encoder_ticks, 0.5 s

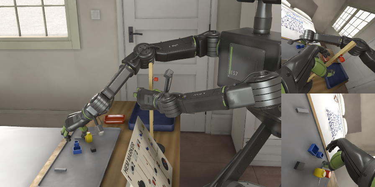R joints 86 27 -124 49 -121 58 -124, 644 -396 58, -18 -48 -86, 94 -35 0, 41, tips 15 19 124, 24 75 125, 7 75 126, -10 40 66, -22 39 60. L joints 91 13 -110 81 16 31 152, 404 -178 268, -70 -68 -24, -70 72 -1, 53, tips 15 -12 124, 24 -80 126, 6 -81 125, -10 -40 66, -22 -39 60. Torso joints 274. Base. Camera 1097 785 712, -52 -78 -35, -83 56 -3
3025,2350,632,2605,672,2707,642,41,15,19,124,24,75,125,7,75,126,-10,40,66,-22,39,60,3081,2194,795,2974,2228,2396,3774,53,15,-12,124,24,-80,126,6,-81,125,-10,-40,66,-22,-39,60,274,0,0,2048

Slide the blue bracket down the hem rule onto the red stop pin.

3008,2341,632,2583,670,2694,644,41,15,19,124,23,75,125,7,75,126,-10,41,66,-21,40,59,3080,2194,795,2974,2228,2396,3774,54,15,-13,124,24,-81,126,7,-81,125,-10,-40,66,-21,-39,60,274,0,0,2048
